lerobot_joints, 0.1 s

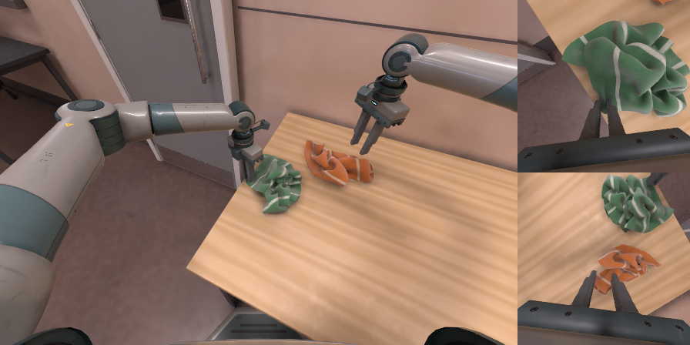R joints 93 51 -91 101 92 -91 -59, 608 -313 987, 0 0 -100, 94 34 0, 36. L joints 81 18 -99 85 87 -75 19, 622 35 816, -6 -6 -100, -74 -67 8, 14. Torso joints 710. Base. Head 0 50. Camera 133 -1 1431, 64 0 -77, 0 -100 0
{"right_j1.pos": 93.5, "right_j2.pos": 50.9, "right_j3.pos": -91.5, "right_j4.pos": 101.5, "right_j5.pos": 92.3, "right_j6.pos": -90.8, "right_j7.pos": -59.2, "right_grip.pos": 28, "left_j1.pos": 80.9, "left_j2.pos": 18.3, "left_j3.pos": -99.3, "left_j4.pos": 84.9, "left_j5.pos": 86.6, "left_j6.pos": -75.1, "left_j7.pos": 19.3, "left_grip.pos": 11, "t1.pos": 710.4, "forward.pos": 0.0, "left.pos": 0.0, "turn_left.pos": 0.0, "pan.pos": -0.1, "tilt.pos": 50.1}

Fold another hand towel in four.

{"right_j1.pos": 93.5, "right_j2.pos": 50.9, "right_j3.pos": -91.5, "right_j4.pos": 101.4, "right_j5.pos": 92.3, "right_j6.pos": -90.8, "right_j7.pos": -59.2, "right_grip.pos": 28, "left_j1.pos": 80.3, "left_j2.pos": 18.3, "left_j3.pos": -98.7, "left_j4.pos": 84.2, "left_j5.pos": 88.1, "left_j6.pos": -75.2, "left_j7.pos": 18.4, "left_grip.pos": 8, "t1.pos": 710.2, "forward.pos": -0.2, "left.pos": -0.1, "turn_left.pos": 0.0, "pan.pos": -0.1, "tilt.pos": 50.1}
